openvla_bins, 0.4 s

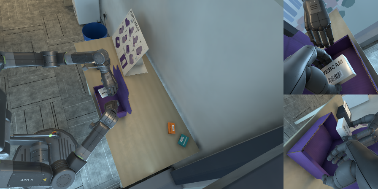R -163 106 1041, 23 35 91, -40 -82 42, 35, tips 15 22 125, 21 72 125, 4 72 125, -13 73 121, -27 74 109. L -212 -24 1082, -14 50 85, -50 -78 37, 51, tips 16 -12 124, 21 -78 125, 4 -78 125, -12 -77 122, -27 -75 109. Base. Camera 1862, 14 -50 -86

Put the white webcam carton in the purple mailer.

128 129 128 128 128 128 94 128 128 128 128 128 128 128 128 128 128 128 128 128 128 128 136 149 134 125 139 147 95 128 128 128 128 128 128 128 128 128 128 128 128 128 128 128 128 128 128
